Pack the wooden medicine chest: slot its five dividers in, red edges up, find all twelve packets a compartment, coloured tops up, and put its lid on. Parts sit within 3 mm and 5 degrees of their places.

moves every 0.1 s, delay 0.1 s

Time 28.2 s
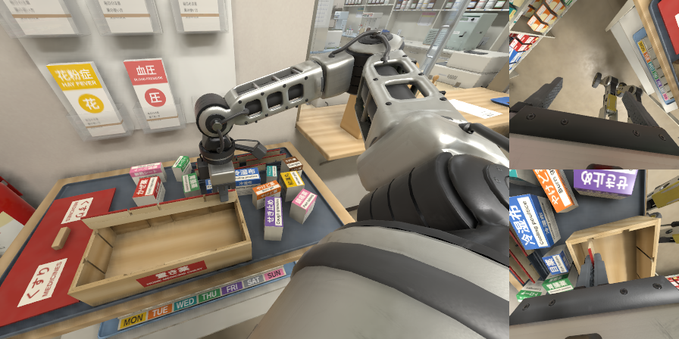C541 R481591325497600500528501404003e551519342 L395571208500600500556500583110e406534139 E454541

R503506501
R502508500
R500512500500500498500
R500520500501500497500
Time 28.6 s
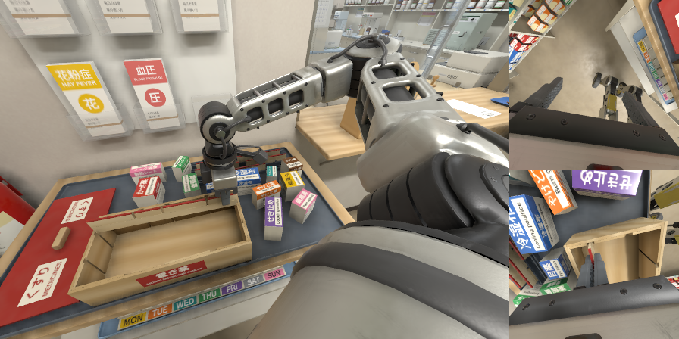C541 R481595326497600500528500404003e551520342 L395571208500600500556500583110e406534139 E454541

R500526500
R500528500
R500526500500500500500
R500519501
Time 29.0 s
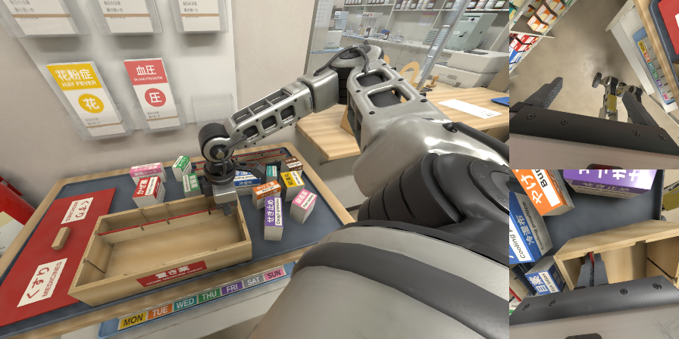C541 R481606326500600501528501404003e547524343 L395571208500600500556500583110e406534139 E454541

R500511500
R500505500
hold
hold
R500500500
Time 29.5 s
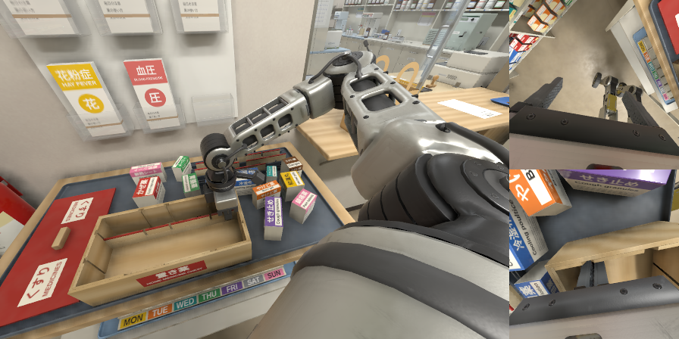C541 R481610326500600501528501404003e545526343 L395571208500600500556500583110e406534139 E454541

hold
hold
hold
R500500500500500500512
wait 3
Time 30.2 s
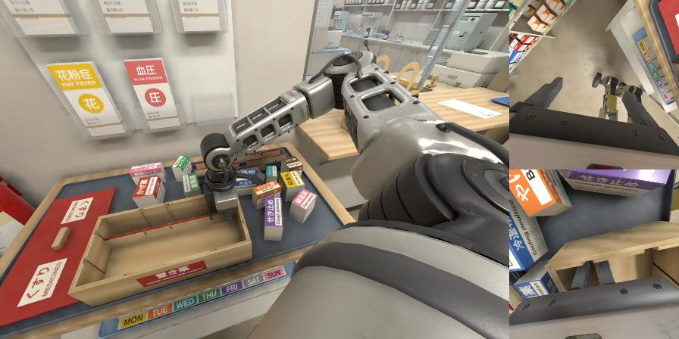C541 R481610326500600501528501404015e545526343 L395571208500600500556500583110e406534139 E454541

R500497500
R500488500
R500477501
R500465501
R504464507
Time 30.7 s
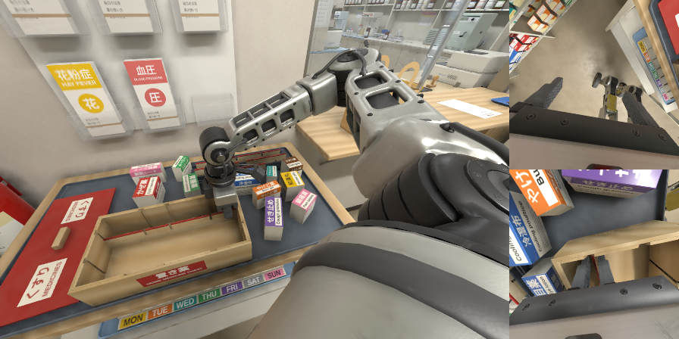C541 R481603326500600501528501404015e548523343 L395571208500600500556500583110e406534139 E454541

R511476520
R518490535
R523497547
R526499553500500499503e525504493
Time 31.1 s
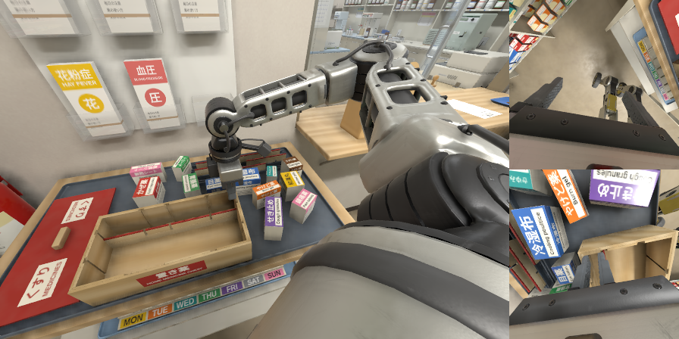C541 R487594337500600500528501404015e559523340 L395571208500600500556500583110e406534139 E454541

R528500555e521503493
R528501556500500500503e517505494
R529501556e511506496
R528500555e505502498
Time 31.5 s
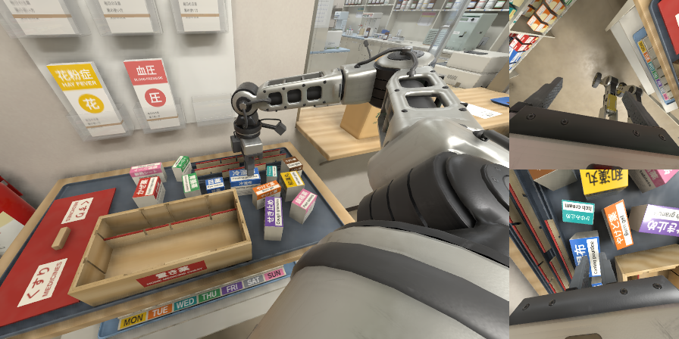C541 R497594358500600500528500404020e565525338 L395571208500600500556500583110e406535139 E454541

R528500555
R527500555
R527500555
R524502549
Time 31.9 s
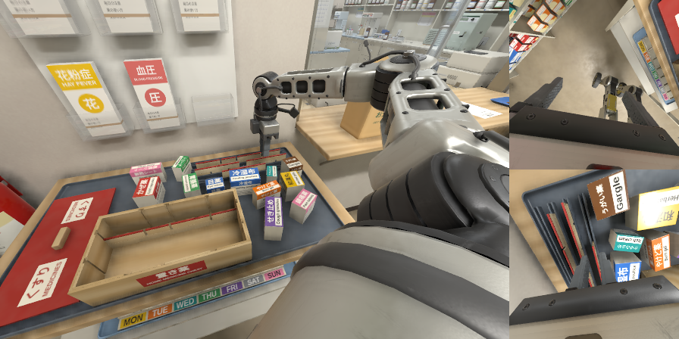C541 R510594382500600500528500404020e566526338 L395571208500600500556500583110e406534139 E454541

R518507536
R510511523
R503511511
R500509503
